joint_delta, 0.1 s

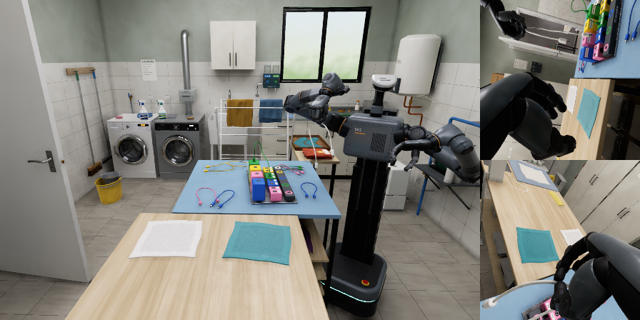R joints 98 80 -53 123 90 -101 81, 505 -167 443, 2 6 -100, 96 -28 0, 0, tips 18 36 108, 24 51 110, 6 45 63, -14 43 56. L joints 24 60 6 107 -78 69 108, 535 202 320, 63 -20 -75, 0 97 -26, 37, tips 17 -20 124, 26 -73 125, 6 -73 125, -15 -73 121. Torso joints 703. Base. Camera 1808 288 736, -77 -54 -34, -58 82 0

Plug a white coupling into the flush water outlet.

Rt500508496i499492495m500500500r500500500 L500500500500500500500499t500501500i500500500m500500500r500500500 B500500500
